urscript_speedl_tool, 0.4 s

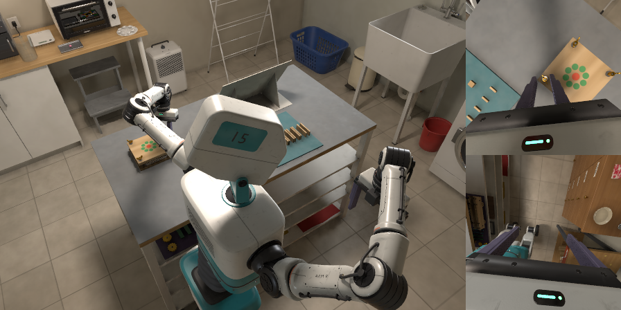R 364 893 587, 0 100 0, 52 0 -86, 128. L -364 1166 1238, -5 95 -30, -98 1 19, 34. Base. Camera 2132, -3 72 70, 100 4 0

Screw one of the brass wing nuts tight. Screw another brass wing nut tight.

speedl(in_tool([0.000, 0.000, 0.000, 0.00, 0.00, 0.00]), a=5) # right
rq_move(0) # right
speedl(in_tool([0.033, -0.206, -0.037, -0.03, -0.15, 0.58]), a=5) # left
rq_move(155) # left
set_base([0.000, 0.000, 0.000])
